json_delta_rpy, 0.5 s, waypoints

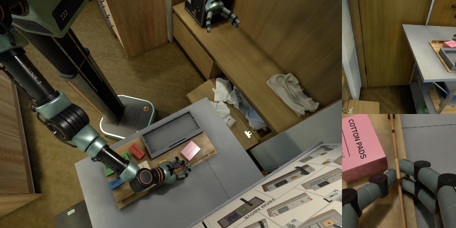R 616 -372 33, 62 45 -64, 63 -78 6, 0, tips 0 -9 145, 12 6 147, -12 7 147. L 636 268 257, 55 -81 -20, -82 -57 6, 126, tips 0 75 145, 12 -74 147, -12 -74 147. Base. Camera 602 -469 830, -14 38 -91, 96 26 -4

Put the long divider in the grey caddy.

{"right": {"position": {"x": -1.5, "y": 0.5, "z": 25.7}, "rotation": {"roll": -0.4, "pitch": -0.1, "yaw": 0.0}, "thumb": {"thumb_x": 0.0, "thumb_y": 14.9, "thumb_z": -8.2}, "index": {"index_x": 0.0, "index_y": -12.6, "index_z": -5.8}, "middle": {"middle_x": 0.0, "middle_y": -14.2, "middle_z": -6.8}}, "left": {"position": {"x": -0.2, "y": 0.7, "z": -0.1}, "rotation": {"roll": 0.0, "pitch": -0.1, "yaw": 0.0}}, "base": {"forward": 0.2, "left": 0.1, "turn_left": 0.0}}
